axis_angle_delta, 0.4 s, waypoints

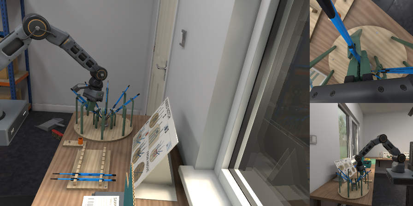R 492 122 136, -20 -16 -97, -65 76 1, 2. Base. Camera 528 -1009 664, 24 89 -38, 97 -21 13

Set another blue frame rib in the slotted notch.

position: 0.2 0.2 -0.4; rotation: 0.71 0.25 0.66 0.3; gripper: 0.0
base: 0.0 0.0 0.0
